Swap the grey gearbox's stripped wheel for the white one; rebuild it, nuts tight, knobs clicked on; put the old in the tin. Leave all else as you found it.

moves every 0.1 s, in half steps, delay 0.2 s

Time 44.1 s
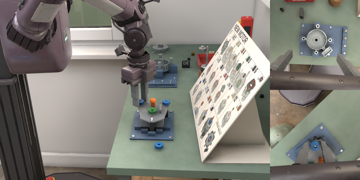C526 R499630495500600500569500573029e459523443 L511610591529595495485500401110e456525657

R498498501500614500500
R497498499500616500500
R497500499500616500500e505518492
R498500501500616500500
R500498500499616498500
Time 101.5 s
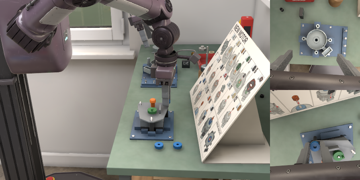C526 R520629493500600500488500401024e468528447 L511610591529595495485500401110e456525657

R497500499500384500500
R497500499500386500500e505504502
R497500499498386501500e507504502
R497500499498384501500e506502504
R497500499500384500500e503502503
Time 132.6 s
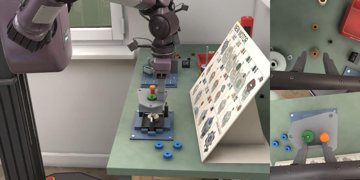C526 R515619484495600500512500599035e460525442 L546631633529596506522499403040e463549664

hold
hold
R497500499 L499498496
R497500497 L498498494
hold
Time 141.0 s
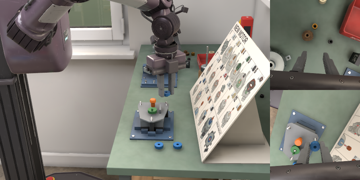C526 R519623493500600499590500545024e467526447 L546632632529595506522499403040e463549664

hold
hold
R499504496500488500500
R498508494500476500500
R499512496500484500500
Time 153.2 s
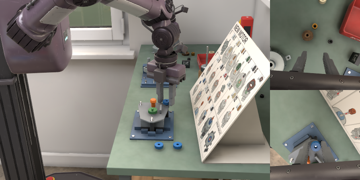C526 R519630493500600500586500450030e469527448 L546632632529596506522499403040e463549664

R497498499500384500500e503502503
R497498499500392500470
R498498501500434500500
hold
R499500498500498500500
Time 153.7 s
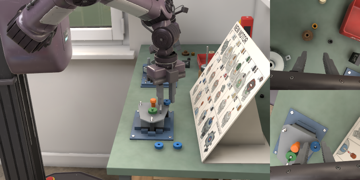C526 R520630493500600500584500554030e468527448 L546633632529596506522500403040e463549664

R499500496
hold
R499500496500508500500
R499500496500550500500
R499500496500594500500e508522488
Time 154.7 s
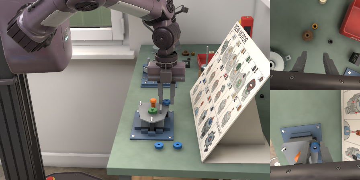C526 R520630494500600500597500474024e469530446 L546633632529596506522499403040e463549664

R495500498500618500500
R495500498500618500500
R495500498500618500500
R493500498501616502500e505496509
R494502500501616502500
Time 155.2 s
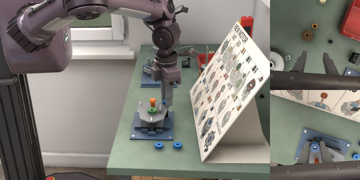C526 R520629493501600500519500402024e470535443 L546632632529596506522499403040e463549664

R494500500500616500500e505498507
R494500500500618500500
R494500500500618500500
R496500501501616502500e505496507
R496500501503616501500
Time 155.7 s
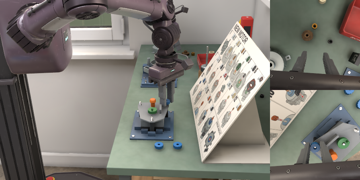C526 R520630493501600499420500440024e470534444 L546632632529596506522499403040e463549664

R497500503500616500500e506500504
R497500503500616500500e505494509
R499500503500616500500
R499500503502616499500e503502503
R501500502501616497500
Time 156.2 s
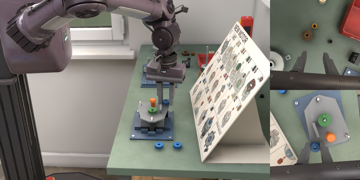C526 R519630493500600499411500546024e470534444 L545632632529595506522499403040e463549664

R501500502499616498500
R502500499500608500510
R502500499502566499506
R500500500501524497500
R500500500499504498500
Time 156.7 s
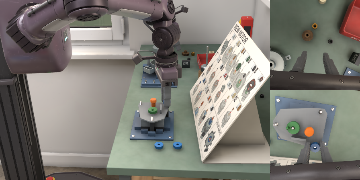C526 R519630493499600500494500600024e470535443 L545632632529596506522499403040e463549664

hold
hold
hold
hold
hold
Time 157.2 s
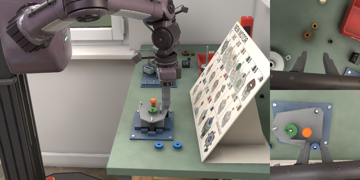C526 R519630493500600500499500600030e470536443 L546632632529596506522499403040e463549664

hold
hold
hold
R497498499500450500500
R497498499500400500500
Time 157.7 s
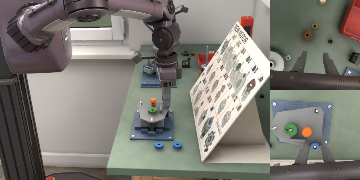C526 R519630493500600500499500600030e470536443 L546632632529596506522499403040e463549664

R497498499500386500500
R497498499500386500500e502486512
R497500499500384500500
R500500500500384500500
R500498500500384500500
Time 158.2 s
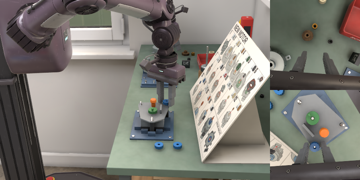C526 R519630493500600500419500559030e469532445 L546632632529596506522499403040e463549664

R497498499500384500500e502490510
R496498500500384500500e503504501
R497500499500386500500
R499500498500386500500e504502500
R499498498500384500500
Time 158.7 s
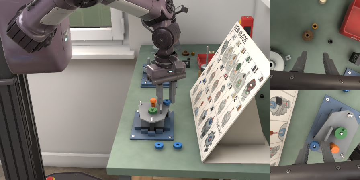C526 R519630493500600500412499452030e469528447 L546633632529596506522499403040e463549664

R499500498500384500500e504504500
R497498499502384499500e502506499
R497500499502384499500e503502501
R497498499500384500500e505502502
R497500499500384500500
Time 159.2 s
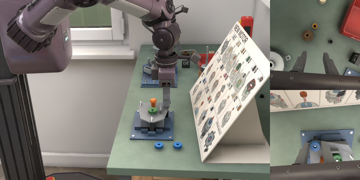C526 R520630493500600500504500400030e469528447 L546633632529596506522499403040e463549664

R498498501500384500500e503502503
R498498501500386500500
R497500499500386500500e504504500
R497498499500384500500e504504500
R497500499500384500500e506508498
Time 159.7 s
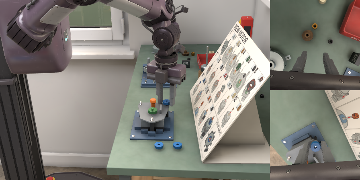C526 R520630493500600500591500460030e469527448 L546632632529596506522499403040e463549664

R499498498500384500500
R497498499500392500470e502490510
R498498501500434500500
R497500499500478500500
hold
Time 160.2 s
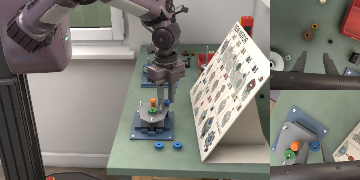C526 R519630493500600500581500559030e468527448 L546632632529596506522499403040e463549664

R497500499500508500500
R497500499500550500500
R497500499500594500500
R497500499500612500500e508526486
R497500497500616500500
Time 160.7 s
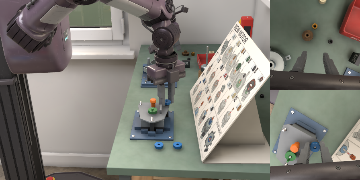C526 R520630493500600500592500539023e469527448 L546632632529596506522499403040e463549664

R497500497500616500500
R497500497500616500500e507522491
R497500497500616500500
R497500497500616500500
R496500500500616500500e503500503
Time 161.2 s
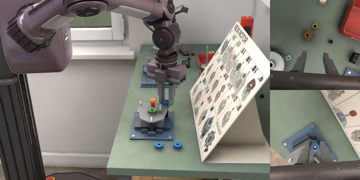C526 R520630493500600500576500434023e470533445 L546632632529596506522499403040e463549664

R496500500500616500500
R496500500500616500500e504498505
R496500500500616500500
R496500500500614500500e503500503
R496500500500614500500
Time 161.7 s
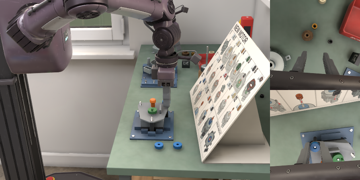C526 R520630493500600500474500404023e470534444 L546632632529596506522499403040e463549664

R496500500500616500500
R496500500500616500500e505496509
R496500501500616500500
R498500501500616500500
R498500501500616500500e505498507
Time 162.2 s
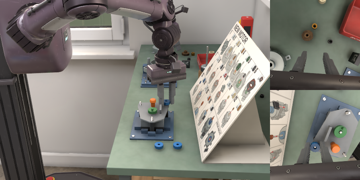C526 R520630493500600500402500481023e470534444 L546632632529596506522499403040e463549664

R498500501500616500500
R498500501500616500500e504498505
R500500500500616500500
R500500500500616500500
R500500500500608500510
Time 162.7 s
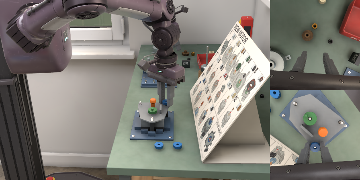C526 R519630493500600500440500580023e470534444 L546632632529595506522499403040e463549664

R500500500500566500506
hold
hold
hold
R497498499
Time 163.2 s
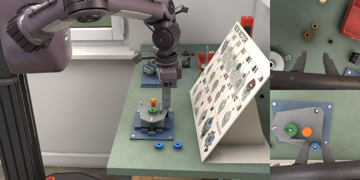C526 R520630493500600500498500600029e470536443 L546632632529596506522499403040e463549664

hold
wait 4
R497500499500452500500
R497500499500404500500
R497498499500388500500
R497498499500386500500
